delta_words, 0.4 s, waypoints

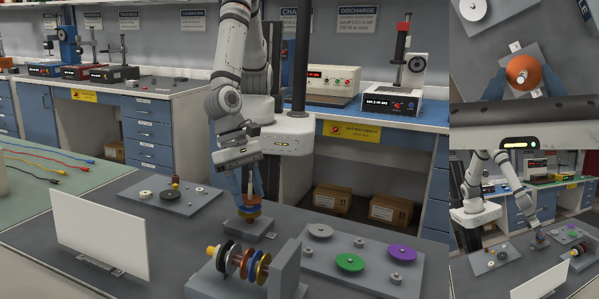R 56 380 775, 27 91 -31, -77 1 -64, 54. Base. Camera 466, 0 32 95, 100 0 0

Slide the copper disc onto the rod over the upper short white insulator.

R down 3 tipaway 0 open 15 B500500500
